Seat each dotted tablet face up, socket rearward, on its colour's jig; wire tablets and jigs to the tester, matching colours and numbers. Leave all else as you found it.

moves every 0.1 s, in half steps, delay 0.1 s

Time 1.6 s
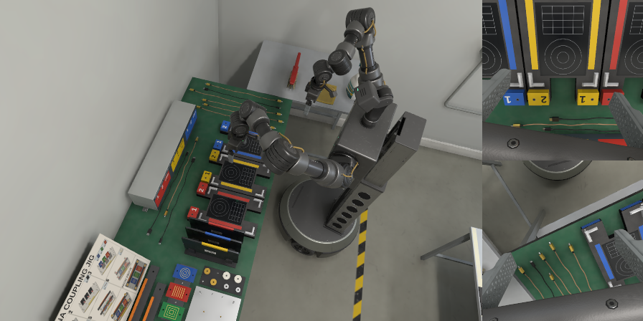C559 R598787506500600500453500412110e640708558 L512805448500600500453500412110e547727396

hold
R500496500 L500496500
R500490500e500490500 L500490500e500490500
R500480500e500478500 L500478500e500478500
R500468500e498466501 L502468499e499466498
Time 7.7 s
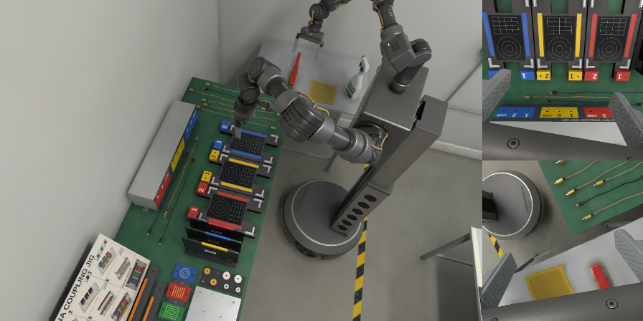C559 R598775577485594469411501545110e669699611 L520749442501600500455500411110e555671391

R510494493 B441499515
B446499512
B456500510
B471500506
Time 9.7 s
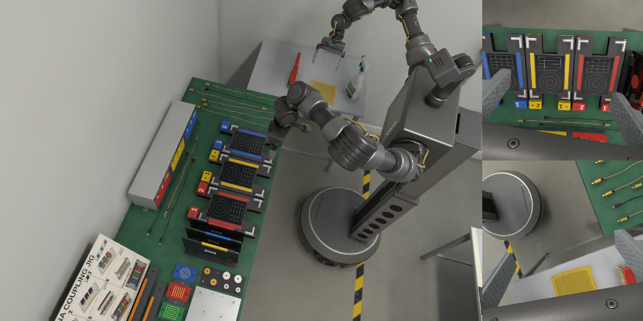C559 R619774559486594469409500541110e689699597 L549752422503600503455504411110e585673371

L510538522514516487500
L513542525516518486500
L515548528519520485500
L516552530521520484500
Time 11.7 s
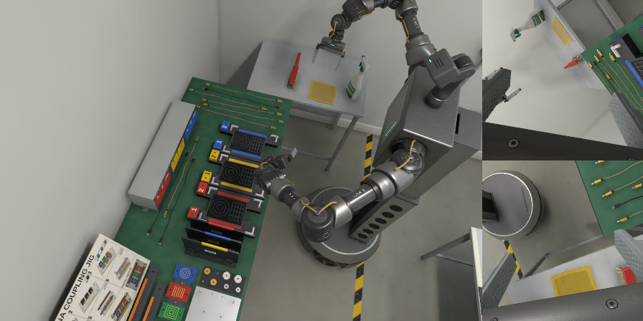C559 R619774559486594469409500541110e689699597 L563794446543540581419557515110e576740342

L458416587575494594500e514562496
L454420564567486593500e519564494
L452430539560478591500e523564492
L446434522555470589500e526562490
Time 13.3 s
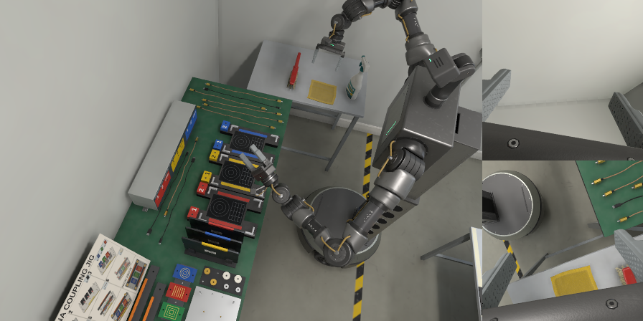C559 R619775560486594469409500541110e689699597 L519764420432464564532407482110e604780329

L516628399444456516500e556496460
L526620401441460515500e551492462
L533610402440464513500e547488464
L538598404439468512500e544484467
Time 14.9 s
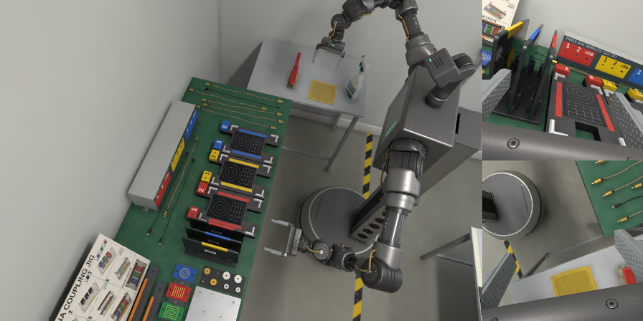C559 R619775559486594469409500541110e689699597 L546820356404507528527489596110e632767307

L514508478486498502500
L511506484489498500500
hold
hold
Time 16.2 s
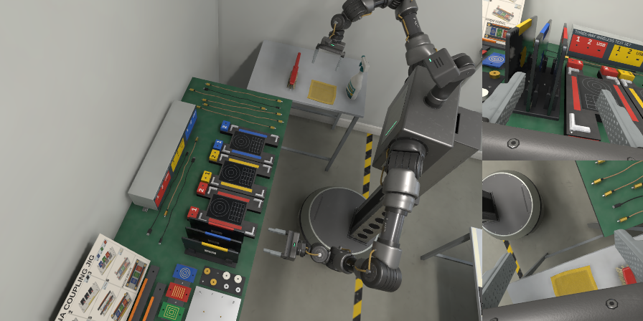C559 R619775559486594469409500541110e689699597 L543826354404509526526500597073e633769308

L463528510500500500466
L463528510
L463528510
L463528510
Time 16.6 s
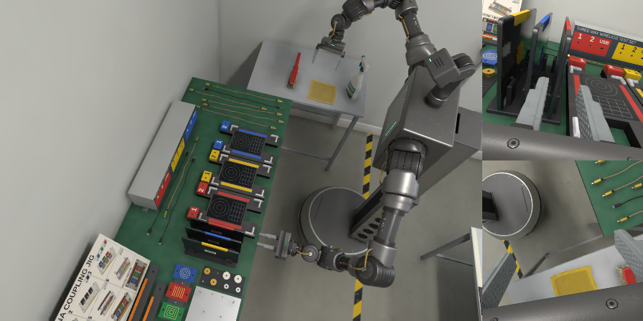C559 R619774559486594469409500541110e689699597 L535831356404508526526499597032e632777312

L462528508
L460526509
L457526511
L449520514
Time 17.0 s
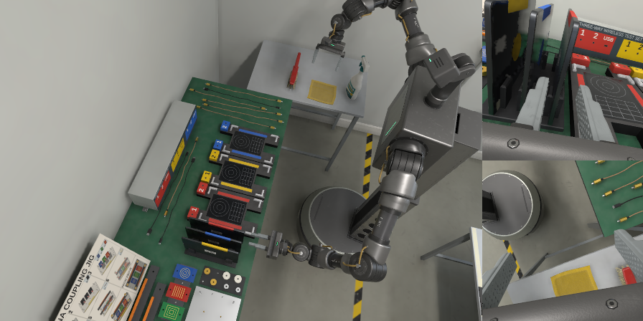C559 R619775559486594469409500541110e689699597 L527837358404508526526500597032e630784317

L444514516
L442508517
L447504515
L466502508
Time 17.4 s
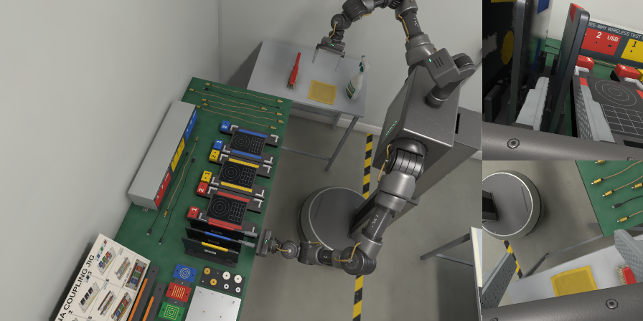C559 R619775559486594469409500541110e689699597 L516840361404508526526499597032e624790324

hold
hold
L502500499500498500468
hold
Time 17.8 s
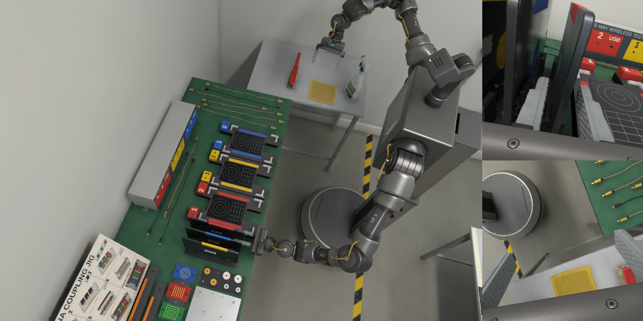C559 R619775559486594469409500541110e689699597 L513840361404509526526500597032e622791326

hold
hold
hold
hold
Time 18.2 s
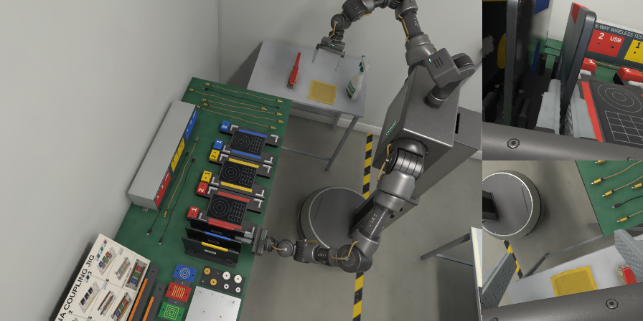C559 R619775559486594469409500541110e689699597 L513840361404508525525500597007e622792327

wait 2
L502484499
L502466499
L500438500
L501416502502502504500
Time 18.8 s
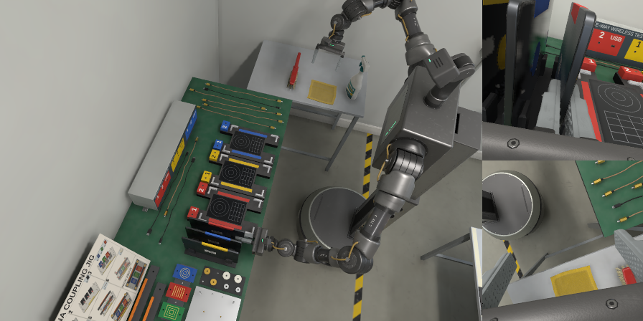C559 R619775559486594469409500541110e689699597 L513838361404511525525500597007e622789324

L507410510511500504500
L512420523522500501500
L522454540538502496500
L527486547547500492500
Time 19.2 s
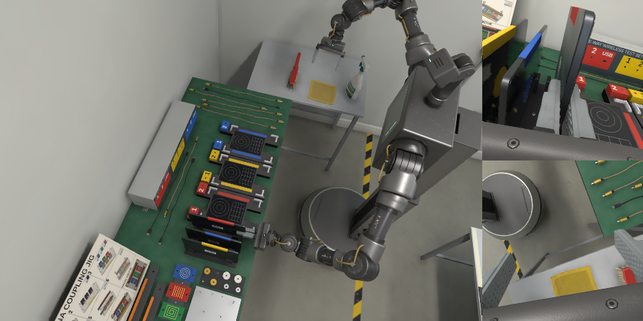C559 R619774559486594469409500541110e689699597 L514823363404511525525493597007e621778317

L533508553552500490500
L533508553553500492500
L532510552553500492500
L530514548552500490500
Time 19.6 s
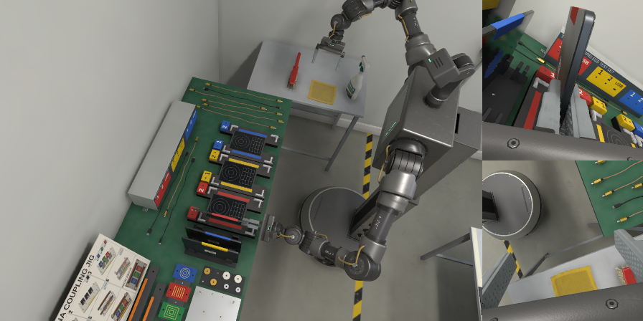C559 R619775559486594469409500541110e689699597 L520822373405509528522459588007e624782318

L521518543552502490500
L516524537552502490500
L511528530552500490500
L510528526552498490500
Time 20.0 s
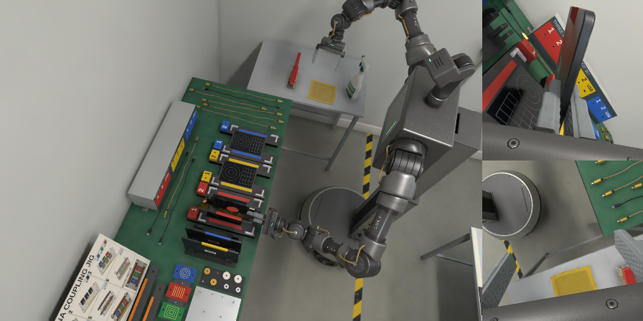C559 R619775559486594469409500541110e689699597 L524827382405507532517428567007e628790322

L510530526552500490500
L510530526552500490500
L509530525552500490500
L508534523552500488500
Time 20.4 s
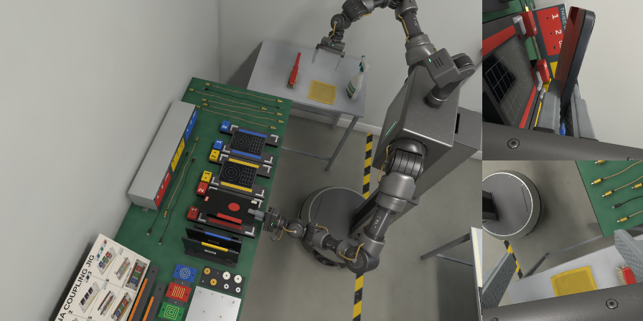C559 R619775559486594469409500541110e689699597 L526834388406504534509407536007e632799329

L508544523546500490500
L506554519539500494500
L506558513525498498500
L503554503
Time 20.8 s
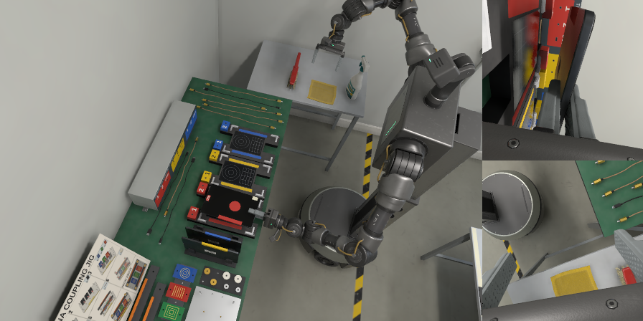C559 R619775559486594469409500541110e689699597 L527843392406500534501400504007e635808338

L504534500
hold
hold
hold
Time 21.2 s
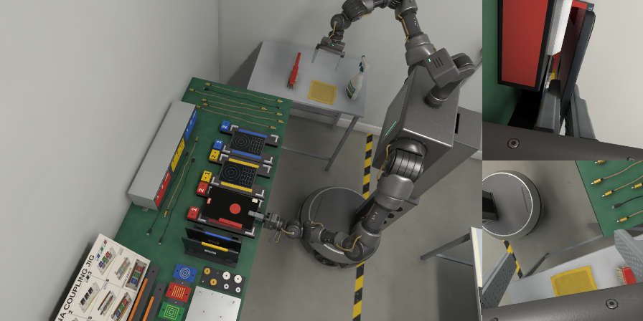C559 R619775559486594469409500541110e689699597 L528851393406500533500400500007e636811344

L500496500
L500500500
L497504499502496504500
L499510498502494504500
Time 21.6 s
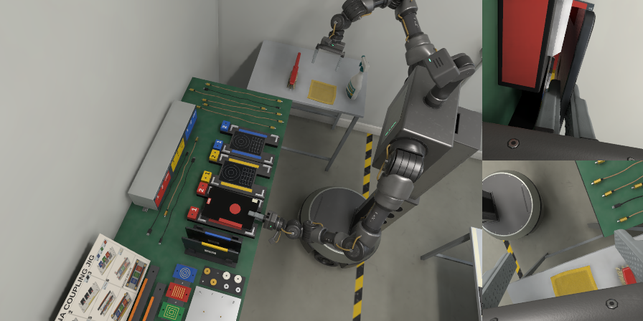C559 R619775559486594469409500541110e689699597 L528851392406500533500400500007e636811344

L499510498
L500512500502498504500
L500510500
L502508499
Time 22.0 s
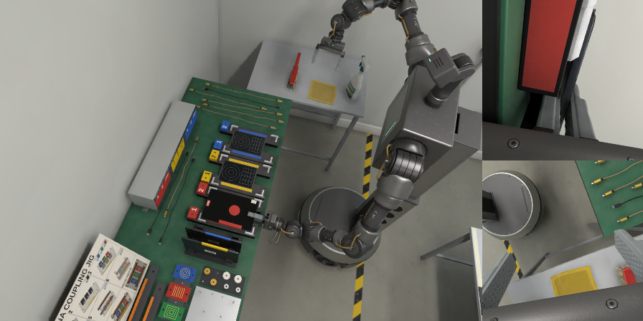C559 R619775559486594469409500541110e689699597 L527854392405500531500400499007e636813347

L502502499
hold
hold
hold
L501498502500500500510
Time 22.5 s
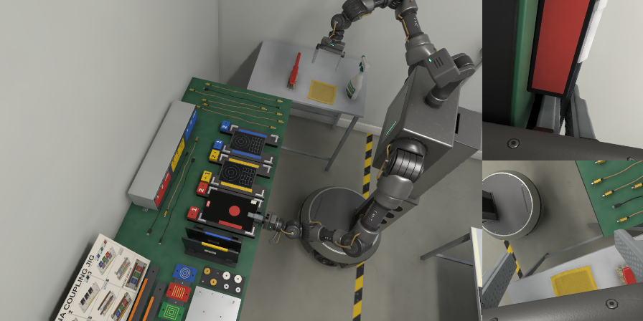C559 R619775559486594469409500541110e689699597 L527855392405500530500400500007e636814349

hold
L500500500
hold
L505500498
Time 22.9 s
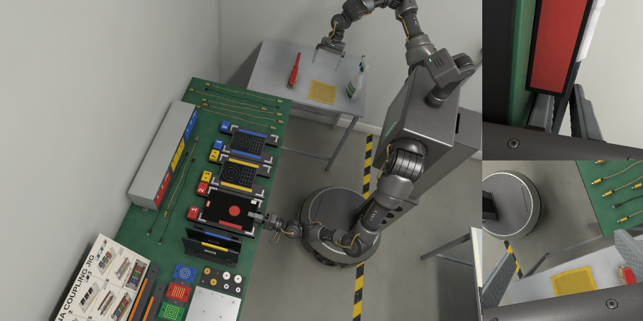C559 R619775559486594469409500541110e689699597 L527855392405500530500400500017e636814349

L527500492
L553500485
L574500480
L583496474498500501515
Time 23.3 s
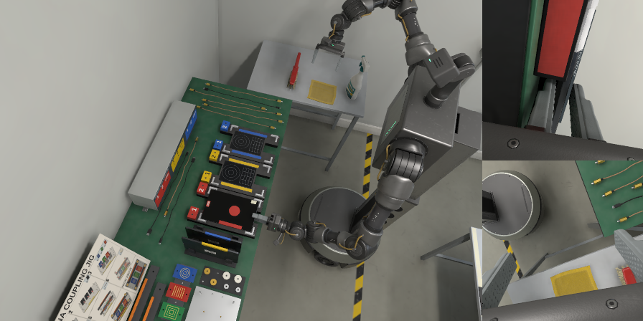C559 R619775559486594469409500541110e689699597 L534855390405500530500400500017e640813346

L569490463483500505500e536474449
L542484453465502509500e514464443
L512478442448502512500
L491476436439502516500
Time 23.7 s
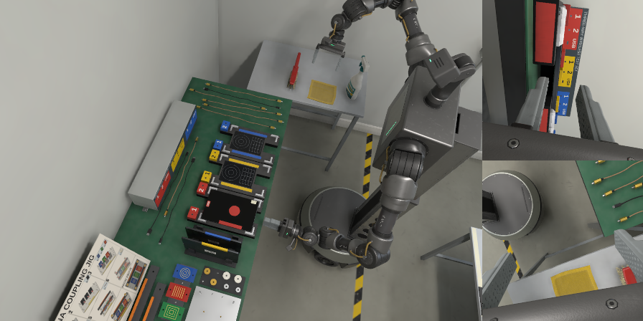C559 R619775560486594469409500541110e689699597 L546853382405501531504401516032e648808336

L480472435434502519500
L480472435433502517500
L480470435433500517500
L480472435433500517500
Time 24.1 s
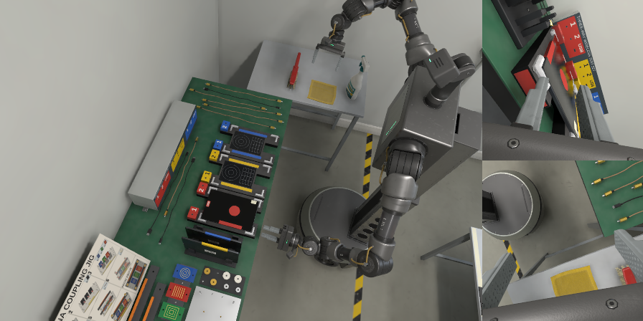C559 R619775559486594469409500541110e689699597 L543847369405505531515420558032e644799325

L480472435431502518500
L477472434433502517500
L478472435433502517500
L477474438436500518500
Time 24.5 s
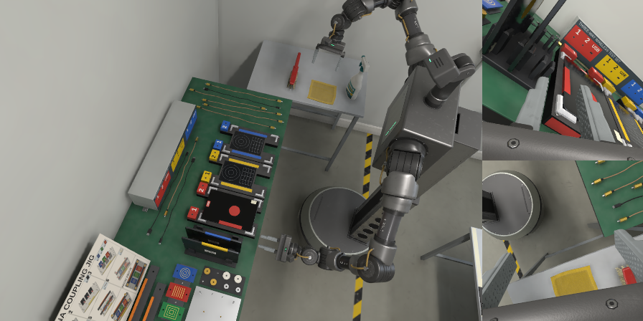C559 R619775559486594469409500541110e689699597 L539842356405508529523458588032e638788318

L463478446439500516500
L445486461451500513500
L434496485470500507500
L439506505
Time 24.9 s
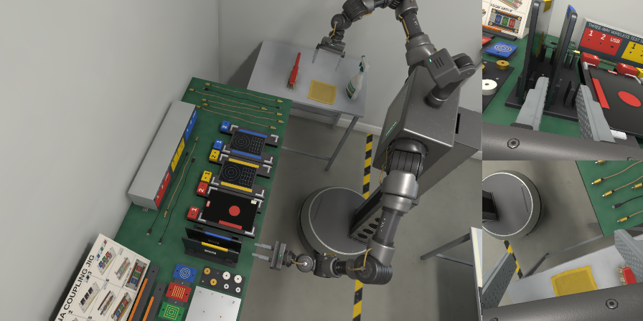C559 R619774559486594469409500541110e689699597 L530838346404509526526498597032e633782315

L461506511
L485502505
L500500500500500500500
hold
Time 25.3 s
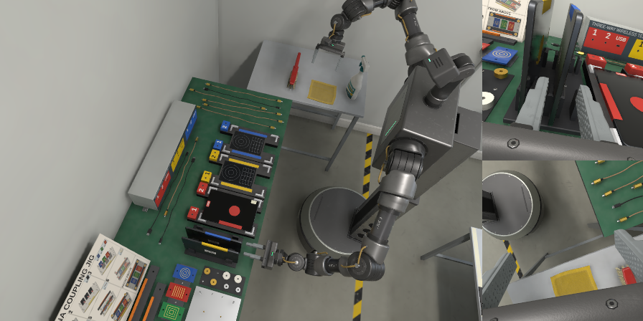C559 R619775560486594469409500541110e689699597 L523839347404509526526500597032e628785318

hold
L485502505
L469504509
L456504513
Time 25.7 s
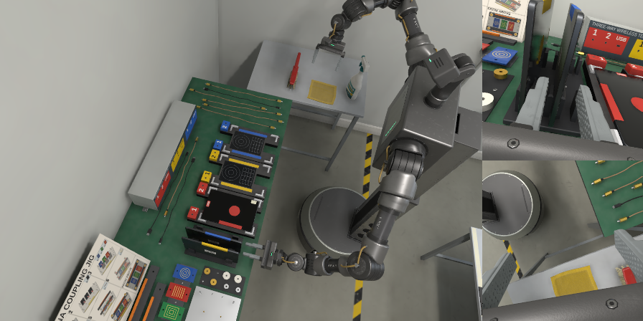C559 R619774559486594469409500541110e689699597 L521839347404509526526500597032e628785319

L452504515
L456502513
L461502511
L476502506
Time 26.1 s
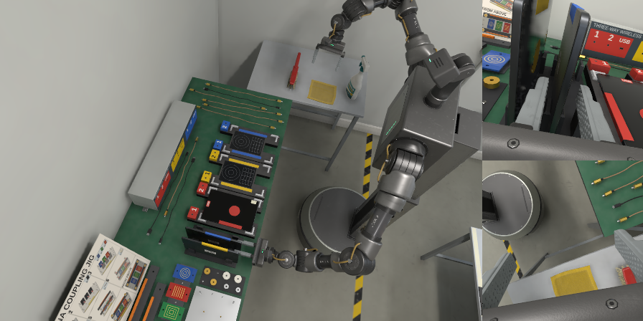C559 R619775559486594469409500541110e689699597 L512840350404509526526500597032e623789324

hold
hold
L502500499500500500468
hold
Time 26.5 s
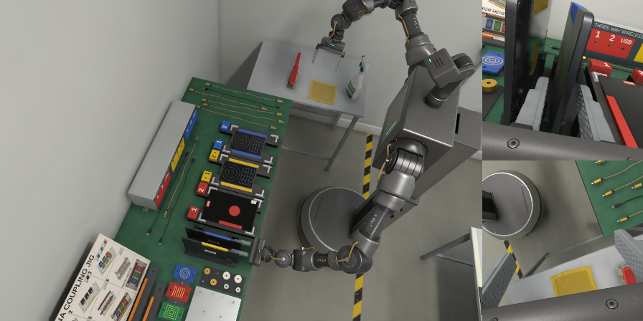C559 R619775559486594469409500541110e689699597 L510840351404509526526500597032e621790325

hold
hold
hold
hold
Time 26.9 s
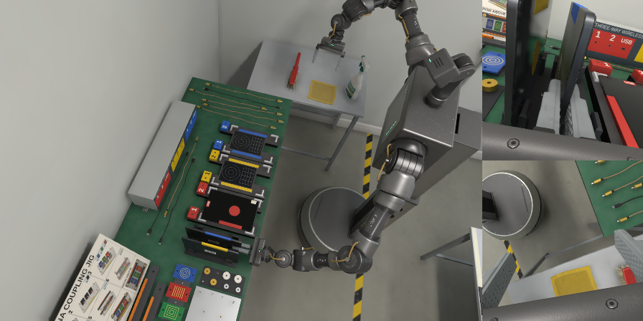C559 R619775559486594469409500541110e689699597 L510840350404509525525500597007e621790325

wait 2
L501484502
L501466502
L500438500
L501416502
L508410512511500504500
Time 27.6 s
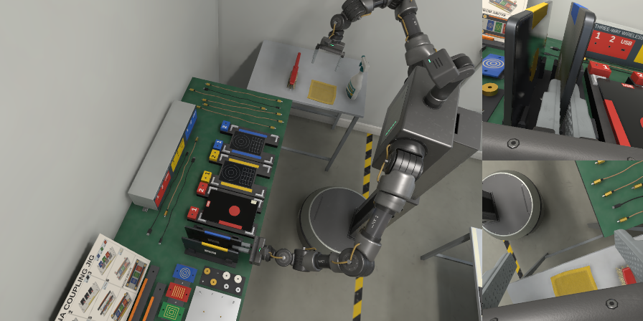C559 R619775559486594469409500541110e689699597 L510835350404511525525500597007e621784321

L514420522522500501500
L523456538537502494500
L527488547547502492500
L533508555552500490500
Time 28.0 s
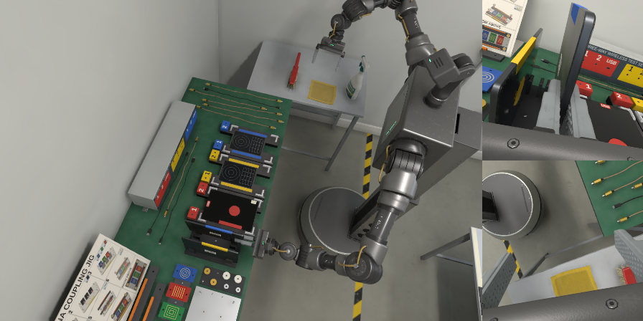C559 R619775559486594469409500541110e689699597 L512821354404510526525486596007e622773314

L534508557552498490500
L537510569552500490500
L538512586553502492500e517552528
L538514606548500494500e516566541
